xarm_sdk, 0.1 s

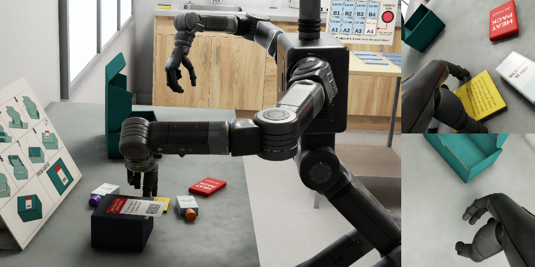R 372 -292 984, -42 4 -91, 77 55 -33, 40, tips 15 19 124, 24 74 125, 7 74 125, -10 40 66, -21 40 59. L 441 410 863, 0 -2 -100, 5 100 -2, 96, tips 15 9 124, 24 -101 126, 6 -103 125, -10 -40 66, -21 -39 60. Base. Camera 332 1827 1490, -1 -95 -30, -100 -1 4
right.set_servo_cartesian([371.8, -291.8, 983.6, -160.0, -15.0, 120.1])
right.set_gripper_position(351)
right.move_thumb(15.0, 19.2, 124.4)
right.move_index(23.9, 73.9, 125.1)
right.move_middle(6.5, 73.9, 125.0)
right.move_ring(-10.1, 40.3, 66.2)
right.move_little(-21.1, 39.5, 59.1)
left.set_servo_cartesian([441.0, 410.1, 863.4, -179.0, 0.1, 176.9])
left.set_gripper_position(849)
left.move_thumb(15.3, 8.9, 123.8)
left.move_index(23.6, -101.3, 125.8)
left.move_middle(6.4, -102.8, 125.4)
left.move_ring(-9.6, -40.1, 65.8)
left.move_little(-21.5, -38.6, 59.6)
base.move(0.0, 0.0, 0.0)

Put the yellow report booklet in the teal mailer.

right.set_servo_cartesian([371.9, -291.7, 983.5, -160.0, -15.1, 120.1])
right.move_thumb(14.8, 19.4, 123.9)
right.move_index(23.9, 73.3, 125.1)
right.move_middle(6.5, 74.0, 125.0)
right.move_ring(-10.2, 40.1, 66.6)
right.move_little(-21.6, 39.5, 58.4)
left.set_servo_cartesian([440.5, 410.1, 861.8, -179.2, 0.0, 176.8])
left.set_gripper_position(782)
left.move_thumb(15.3, 2.9, 124.8)
left.move_index(23.6, -100.3, 125.8)
left.move_middle(6.4, -98.8, 125.3)
left.move_ring(-9.7, -40.1, 65.4)
left.move_little(-21.3, -38.6, 59.6)
